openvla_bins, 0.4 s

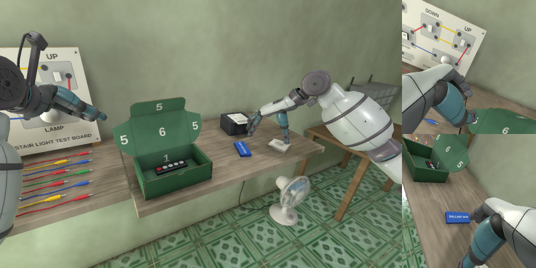R 263 8 776, -1 88 48, -88 -23 41, 119, tips 21 -14 152, 30 126 155, 5 130 154. L -291 -55 534, 54 30 79, 77 22 -60, 34, tips 21 -31 153, 30 -85 155, 6 -85 154. Base. Camera 1250, 2 -89 -46

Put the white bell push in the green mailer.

176 123 156 124 160 145 255 128 128 128 128 128 128 128 128 128 128 128 128 128 128 128 74 128 128 128 128 128 128 128 128 128 128 128 128
